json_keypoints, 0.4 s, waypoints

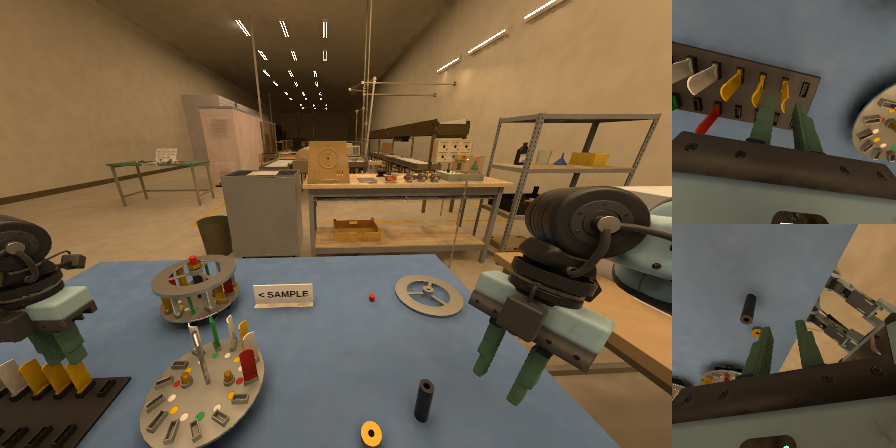R 413 -217 155, -12 24 -96, -87 -49 -1, 28. L 522 434 96, -1 0 -100, 0 -100 0, 22. Base. Camera 228 -4 434, 94 -4 -35, -5 -100 0
{"right": {"points": [428.0, -246.1, 270.2, 434.5, -205.3, 155.0, 392.3, -229.0, 154.4]}, "left": {"points": [522.4, 433.4, 216.4, 521.8, 412.8, 96.3, 521.7, 455.0, 96.5]}, "base": [0.0, 0.0, 0.000]}

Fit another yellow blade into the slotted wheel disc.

{"right": {"points": [428.0, -246.0, 270.2, 434.5, -205.1, 155.0, 392.3, -228.8, 154.4]}, "left": {"points": [521.2, 433.4, 187.5, 521.4, 412.5, 67.4, 521.4, 454.8, 67.5]}}
